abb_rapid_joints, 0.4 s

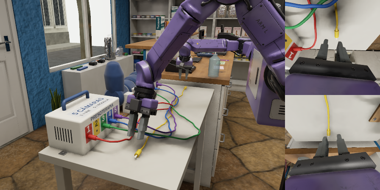R joints 105 87 76 109 33 116 -116, 446 -504 94, 5 -33 -94, 99 16 0, 28. L joints 147 4 12 110 -31 -51 128, 494 255 74, 10 33 -94, -96 30 0, 28. Torso joints 669. Base. Camera 274 877 428, 29 -90 -32, -95 -30 0
T_ROB_R: MoveAbsJ [104.8,87.1,75.7,109.4,33.0,115.9,-116.4], vmax, fine, tool0;
T_ROB_R: g_MoveTo 28.4;
T_ROB_L: MoveAbsJ [147.0,3.8,11.8,110.1,-31.2,-51.0,128.4], vmax, fine, tool0;
T_ROB_L: g_MoveTo 28.4;
Set_torso [669.4];
Set_base [0.0,0.0,0.0];

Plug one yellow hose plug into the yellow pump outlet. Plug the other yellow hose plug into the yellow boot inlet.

T_ROB_R: MoveAbsJ [102.0,87.9,72.8,104.8,33.8,111.9,-105.6], vmax, fine, tool0;
T_ROB_L: MoveAbsJ [144.3,0.5,10.6,108.2,-25.1,-52.7,138.2], vmax, fine, tool0;
Set_base [0.1,0.0,0.0];
